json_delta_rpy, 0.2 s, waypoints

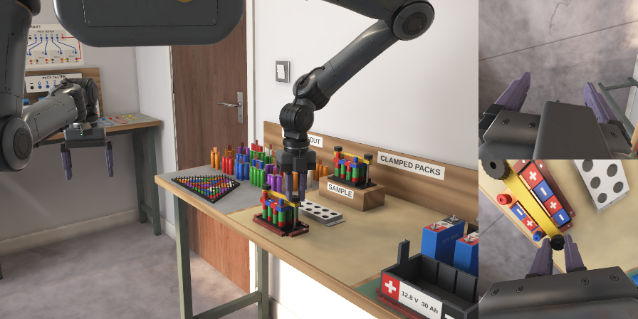R 174 -343 108, 0 0 -100, -2 -100 0, 23. L 260 187 184, 0 0 -100, 0 -100 0, 94. Base. Camera -907 2 523, 95 -17 -27, -18 -98 -2

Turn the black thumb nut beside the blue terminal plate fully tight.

{"right": {"position": {"x": 2.9, "y": -1.3, "z": 0.0}, "rotation": {"roll": -0.2, "pitch": 0.0, "yaw": -27.0}, "grip": 0.16}, "left": {"position": {"x": 0.3, "y": 0.0, "z": 0.4}}, "base": {"forward": 0.1, "left": 0.0, "turn_left": 0.0}}
